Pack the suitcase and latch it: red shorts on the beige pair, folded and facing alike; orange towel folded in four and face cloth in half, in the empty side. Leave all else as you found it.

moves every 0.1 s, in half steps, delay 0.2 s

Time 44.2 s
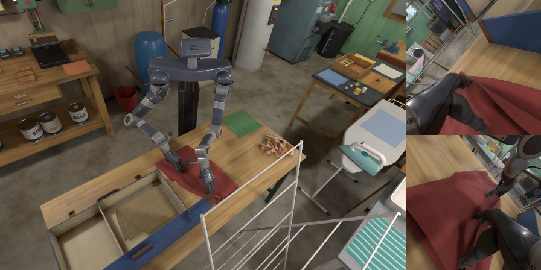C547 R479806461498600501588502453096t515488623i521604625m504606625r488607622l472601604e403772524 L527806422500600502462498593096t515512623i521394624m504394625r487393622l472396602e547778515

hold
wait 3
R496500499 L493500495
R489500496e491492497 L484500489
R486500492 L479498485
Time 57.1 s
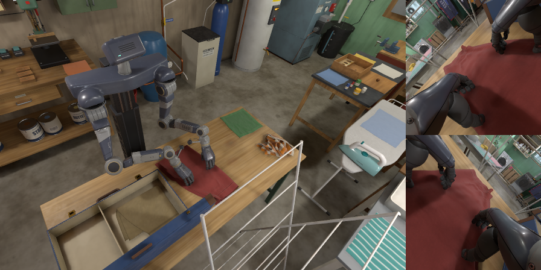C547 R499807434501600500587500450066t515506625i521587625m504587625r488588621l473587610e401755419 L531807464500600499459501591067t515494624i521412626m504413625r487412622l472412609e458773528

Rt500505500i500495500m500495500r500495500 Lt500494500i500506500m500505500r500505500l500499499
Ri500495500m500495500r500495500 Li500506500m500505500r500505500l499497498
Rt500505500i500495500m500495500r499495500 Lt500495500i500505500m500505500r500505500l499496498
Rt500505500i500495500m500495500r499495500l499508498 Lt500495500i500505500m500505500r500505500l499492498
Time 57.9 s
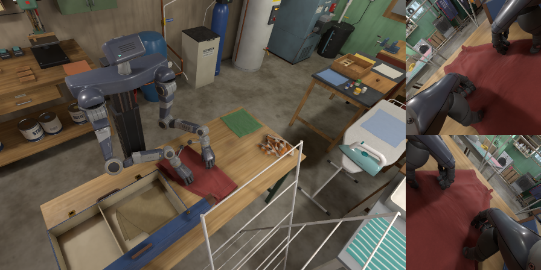C547 R499807434501600500587500450053t515511624i521579625m504579625r487576622l472588610e401755419 L531807464500600499459501591050t515486624i521421625m504421625r487423622l473412610e458773528

Rt500505500i500495500m500495500r500495500 Lt500496500i500505500m500505500r500506500
Rt500505500i500494500m500495500r500495500 Lt500496500i500505500m500505500r500506500
Rt500505500i500494500m500495500r500495500 Lt500496500i500505500m500505500r500506500
Rt500505500i500494500m500495500r500495500 L499504504t500496500i500505500m500505500r500506500
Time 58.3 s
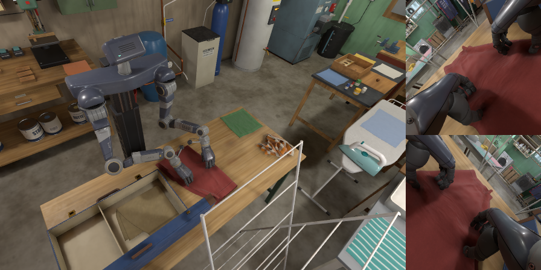C547 R499807434501600500587500450048t515513624i521576626m504575625r487571622l472591609e401755419 L531807464500600499459501591044t515484624i521424625m504425625r487429622l473410609e458773528

Rt500505500i500493500m500495500r500495500 Lt500495500i500505500m500505500r500506500
Rt500506500i500493500m500495500r500495500 L499504504502500500500i500506500m500505500r500506500
Ri499492500m500494500r500495500 Lt500495500i500506500m499506500r500506500
Rt501506500i499491499m500494500r500495500 Lt500495500i500507500m499506500r500506499
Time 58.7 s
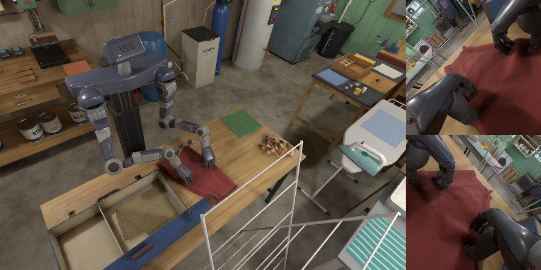C547 R499807434501600500587500450040t515515625i522571626m504570626r487564622l472591609e401755419 L531807464500600499459501591037t515481625i521428626m505430626r487437622l473410609e458773528

Rt501506500i499491499m500494500r500495500 Lt500494500i499507500m500506500r500506499
Rt500507500i500491499m500494500r500495500 Lt500494499i499508499m500506499r500506500
Rt500507499i500492499m499494499r500494500 Lt500493500i499509499m500506500r500505500
Rt500508499i500492499m499493499r500494500 Li500509499m500506500r500505500
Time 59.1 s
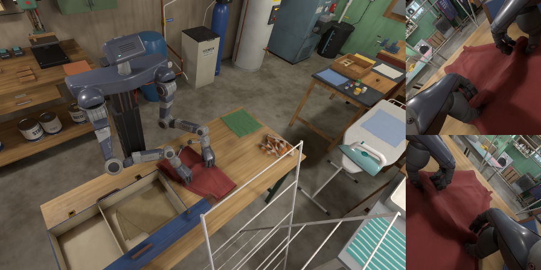C547 R499807435501600500587499451029t515519625i521564626m504564626r487559622l472591609e401755419 L531807464500600499459501591029t515478625i522433626m504435626r488444622l472410609e458773528

Rt500507499i500492499m500494499r500494500l501500500 Lt500495500m500505500r500506500
Rt500506500m500494500r500494499 Lt500493499i500508499m500506499
Rt500506500i500493499m500494500r500495499 Lt500492499i500508499m500506499
Rt500506500i499493499m500494500 Lt500497499i499504499m500506499
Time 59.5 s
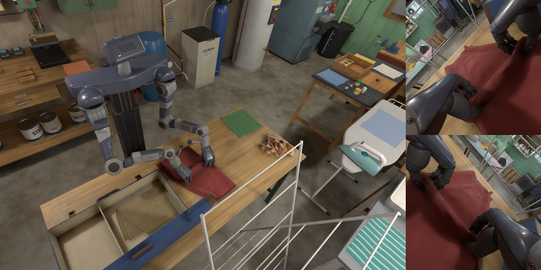C547 R499807435501600500587499451018t515525625i521557626m504558626r487552622l472591609e401755419 L531807464500600499459501591019t515474625i521440626m504442626r487450622l472410609e458773528

Rt500507499i499493498m500493499 Lm500506500r500501499
Rt500508499i499493498m500492499 Lm500505500
Rt500511498i499493498m500496498 Lm500506499
Rt502525492i499486495m501493496l500499500 Lt500491498i500505498m500503498
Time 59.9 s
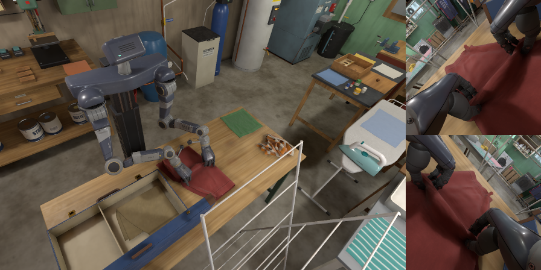C547 R499807435501600500587499451011t515527625i521552626m504554627r487548622l472591609e401755419 L531807464500600499459501591013t515473625i521443626m504447626r487453622l472410609e458773528

Rt504538483i498478490m501489493l500498501 Lt502477493i500512495m501506496l500501500
Rt505541480i497477488m501487493l500498501 Lt504464485i499518492m501509494
Rl500497501 Lt504464483i499518492m501511494l500501500
R494506499498500502500l501499500
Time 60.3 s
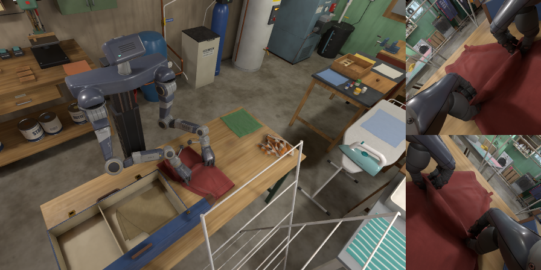C547 R499807435501600500587499451004t516531625i522549625m504551626r487548622l472590609e401755419 L530807464500600500459501591008t515471624i521446625m504449626r487453622l472410609e458773528

Lt504467483i499519491
Ri497476488 Lt504467483m503512494
Rm503487494 Lt504466483i501520491
Lm503512494
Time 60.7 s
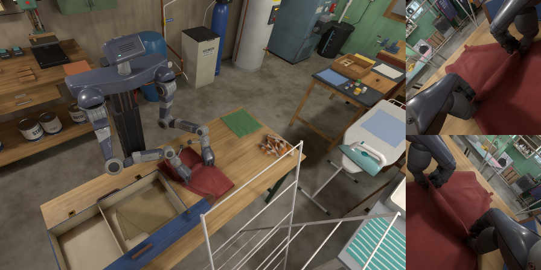C547 R499807435501600500587499451003t515533624i521550626m502551626r487548622l472586610e401755419 L530807464500600500459501591001t516464623i518448624m502449625r487453621l472414610e458773528

Rt505539480 Li498521491m503513494
Rm501487493 Lt503465483i498521490
Lt503465482m502514493
Lt503464482i498522490
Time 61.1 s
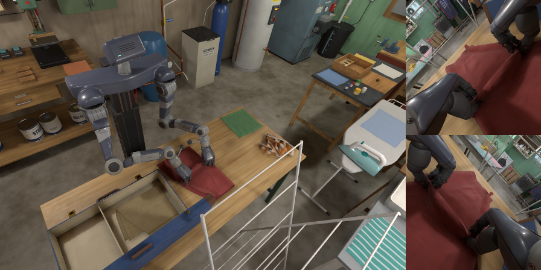C547 R499807435501600500587499451003t516532624i521550626m505550626r487548622l472586610e401755419 L531807464500600499459501591000t517464623i521448625m503450626r487454621l472414610e458773528

Rt505540480
hold
Lt503463481i498522489
hold
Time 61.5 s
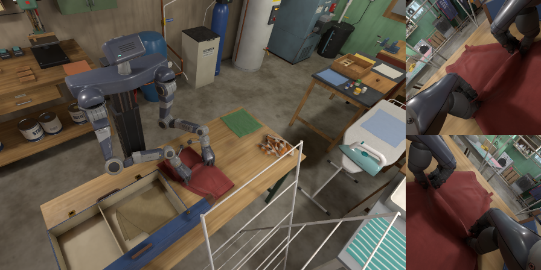C547 R499807435501600500587499451003t515532624i521550626m502550626r487547621l472586610e402755419 L531807464500600499459501591000t517465624i520449626m503451626r487454621l472414610e458773528

Li498522489
Lt503462481
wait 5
Li497523489
hold
Lt503462480
hold
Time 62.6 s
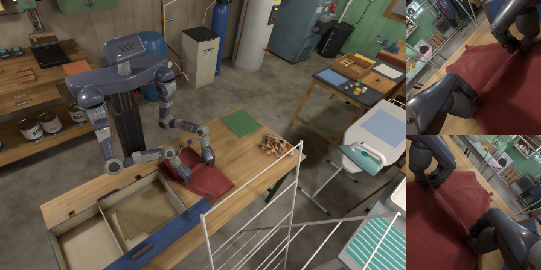C547 R499807435501600500587499451003t515533624i521550626m502550626r487547621l472586610e402755419 L531807464500600499459501591000t517465624i521449626m503450626r487454621l472414610e458773528

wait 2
R495490497 L499490504
R495472497 L499472504
R496458499 L500460502
R496456499 L500456502
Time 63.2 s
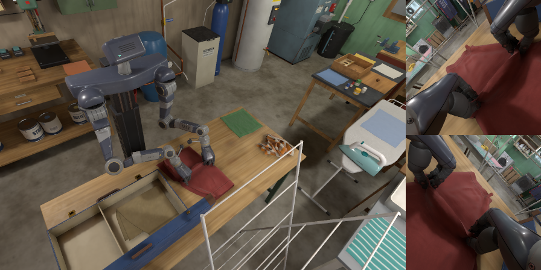C547 R499805435500600500587500451002t515533624i521550626m502550626r487547621l472586610e402755419 L530805464500600500459500591000t517465624i521450626m503451626r487454621l472414610e459773527

R496456499e508484486 L498454502
R498456498e509482484 L498454502
R498458500e510484488 L500456502
R498456500 L500456502
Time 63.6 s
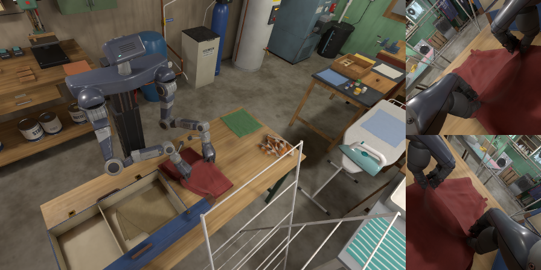C547 R498796434500600500587500451002t515533624i521550626m502550626r487547621l472586610e402753417 L530796464500600500459500591000t517465624i521450626m503451626r487454621l472414610e461773526

R496456501 L500456502
R498456500 L501456504
R498458500 L501454504
R498462500 L500458502
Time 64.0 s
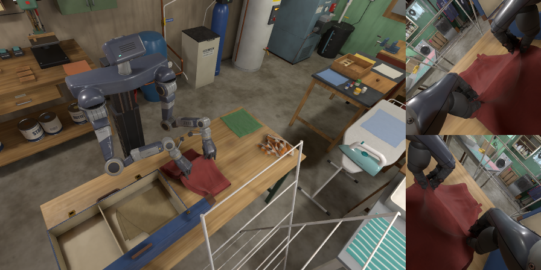C547 R499787434500600500587500451002t515533624i521550626m502550626r487547621l472586610e404750415 L530787464500600500459500591000t517465624i521450626m503451626r487453621l472414610e464772523

R498476498 L498474502
R496492501 L498490502
R496498501
hold
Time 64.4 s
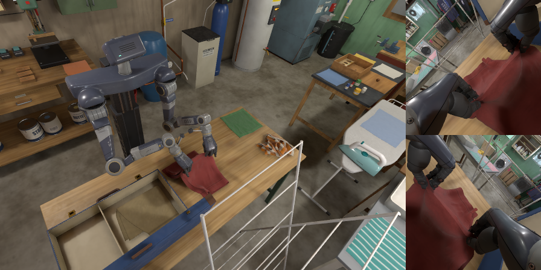C547 R499780434500600500587500451002t515533624i521550626m502550626r487548622l472586610e406747413 L530781464500600500459500591000t517465624i521450626m503451626r487453621l472413610e468772521

hold
R498474498 L500472502500500500500
R496450499500502500500e514478485 L500448500500502500500
R496440501e520472484 L500438500
R496442503500502500500e520474488 L500440502500502500500
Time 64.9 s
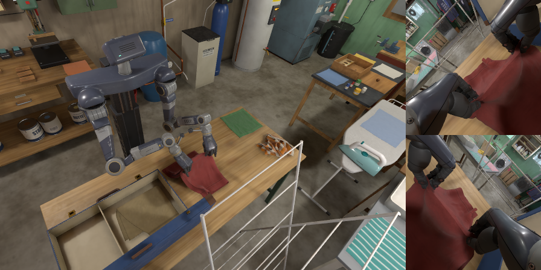C547 R499778435500600500587500451002t515533624i521550626m502550626r487548622l472586610e407747413 L531779464500600500459500591000t517465624i521450626m503451626r487453621l472413610e469772520

R496442503500502500500 L500438502
R494442501500502500500 L500438502500502500500
R494440501500502500500 L500438500
R496442501500502500500 L500440500
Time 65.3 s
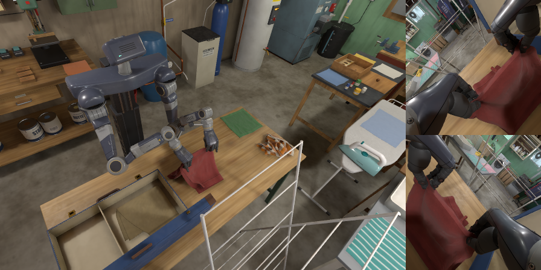C547 R498766435500600500586500449002t515533624i521550626m502550626r487548622l472586610e411741410 L531766463500600500461500592000t517465624i521450626m503451626r487453622l472413610e478770514

R496448501 L500446502500502500500
R496454501500502500500 L500450500e548478486
R496454501e517470493 L500448500500502498500e569474525
R494448501500502500500e519466493 L500444502e591466555
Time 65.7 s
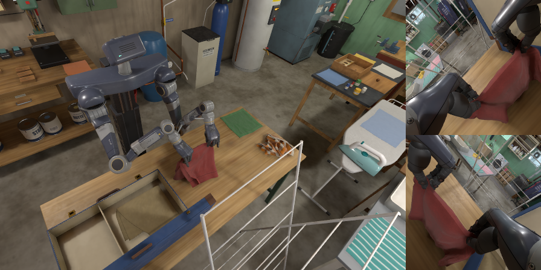C547 R498755435500600500585500448002t515533624i521550626m502550626r487548622l472587610e416736409 L531755463500600500462500592000t517465624i521450626m503451626r487453622l472413610e487766508

R494442503e521466494 L501442504500502500500e593454559
R494442503500502502500 L500442502e587446548
R493442497 L498442498e575442536
R490444490500502500500 L492442491e565440521
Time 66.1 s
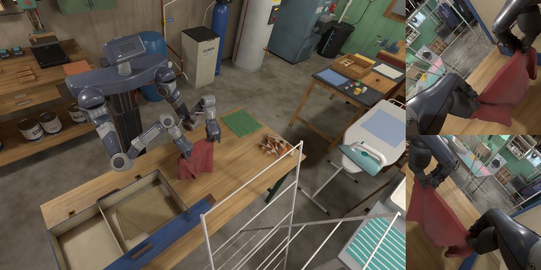C547 R498742435501600500585500447002t515533624i521550626m502550626r487548622l472587610e420729408 L531742463500600499463501593000t517465624i521450626m503451626r487453622l472413610e504759516

R485446484 L489444486500502500500e556440509
R485448482500502500500 L489446484e549442502
R485448482500504500500 L489446484e544440498
R485448482e499454484 L489444486500500500500e542438495
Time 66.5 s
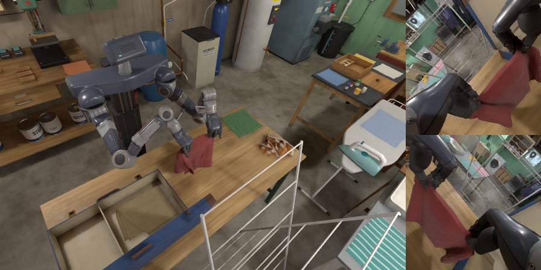C547 R496730434500600500584500446002t515533624i521550626m502550626r487548622l472587610e423722407 L531731461500600500464500593000t517465624i521450626m503451626r487453622l472413610e518747521

R485448482498502500500e494442477 L489444486e538438496
R485446482498502500500e490440477 L489446484500502500500e534436496
R487454486500502500500e491450481 L489454486e526444500
R490476491e492472489 L493474495
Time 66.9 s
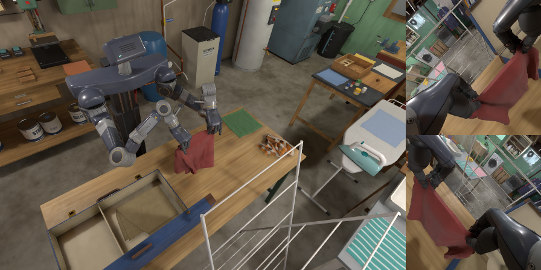C547 R494719430500600500583500444002t515533624i521550626m502550626r487548622l472587610e423713403 L529719457500600500465500594000t517465624i521450626m503451626r487453622l472413610e527734520

L498490500
hold
hold
hold
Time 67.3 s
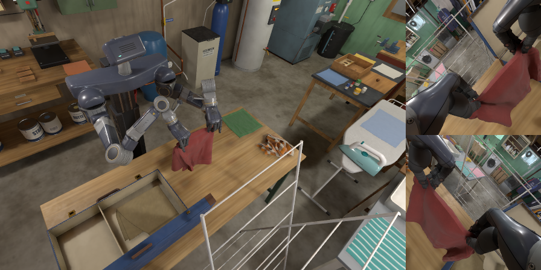C547 R493713428500600500582500443002t515533624i521550626m502550626r487548622l472587610e422706401 L527714455500600500466500594000t517465624i521450626m503451626r487453622l472413610e531727520

hold
hold
hold
hold
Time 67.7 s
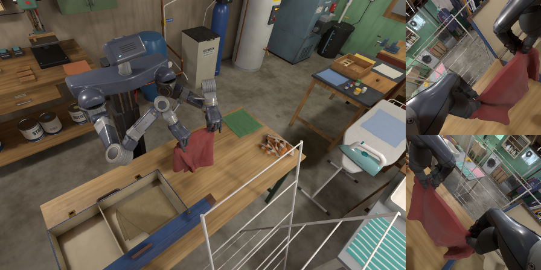C547 R493713428500600500582500443002t515533624i521550626m502550626r487548622l472587610e422706401 L528714455499600499466500594000t517465624i521450626m503451626r487453622l472413610e531726520

hold
hold
hold
hold
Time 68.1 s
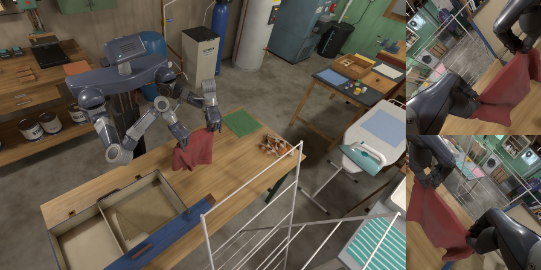C547 R493713428500600500582500443002t515533624i521550626m502550626r487548622l472587610e422706401 L528714455500600499466500594000t517465624i521450626m503451626r487453622l472413610e531726520

hold
hold
hold
hold
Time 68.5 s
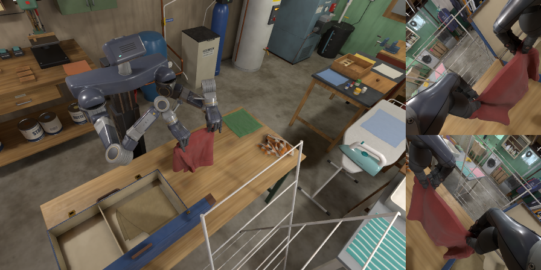C547 R493713428500600500582500443002t515533624i521550626m502550626r487548622l472587610e422706401 L528714455499600499466500594000t517465624i521450626m503451626r487453622l472413610e531727520

hold
hold
hold
hold
